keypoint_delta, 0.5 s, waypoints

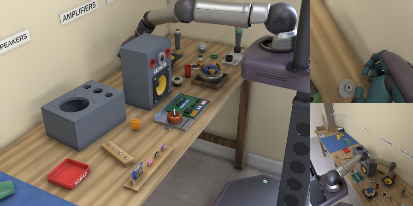R -149 835 1804, 0 100 0, -100 0 0, 15, tips 18 26 106, 17 68 107, 6 44 75, -10 40 67, -21 39 60. Base. Camera 1691, -2 51 86, 100 3 0

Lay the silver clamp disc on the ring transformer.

R503554501t500500500i500500500m500500500r500500500l500499499 B500500500
